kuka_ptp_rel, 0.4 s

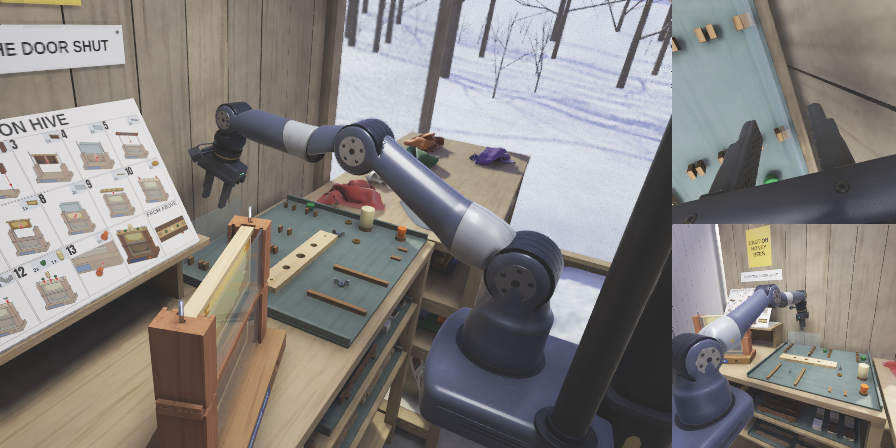R joints 6 72 15 2 76 -97, 796 -74 164, 29 0 -96, 96 0 29, 40. Torso joints 556. Base. Camera 80 783 639, 36 -83 -43, -89 -44 9

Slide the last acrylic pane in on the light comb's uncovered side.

PTP_REL {A1 -0.06, A2 2.47, A3 -0.73, A4 0.00, A5 -1.73, A6 0.00}
